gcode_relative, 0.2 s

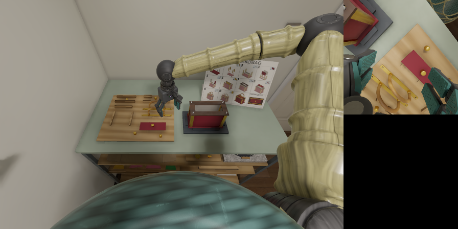R 612 -81 167, 0 -1 -100, -33 94 0, 90. Base. Head -10 51. Camera 125 -13 727, 62 -11 -78, -17 -99 0

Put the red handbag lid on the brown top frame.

G91 G1 X9.1 Y46.4 Z-8.3 A0.0 B0.4 C-14.0 S90.1
